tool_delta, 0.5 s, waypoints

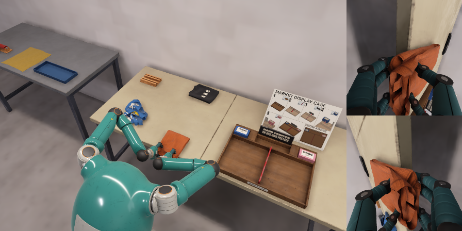R -14 1375 992, 35 65 68, -33 76 -56, 30, tips 0 -26 145, 12 22 146, -12 22 146. L -100 1374 1040, 39 65 65, 30 -76 58, 33, tips 0 26 145, 12 -23 146, -12 -23 146. Base. Camera 2176, -1 71 71, 100 1 0

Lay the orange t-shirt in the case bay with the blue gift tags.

R500495497500500500499t500502501i500500501m500500501 L500504497500500500498t500498500i500501500m500501500 B500500500
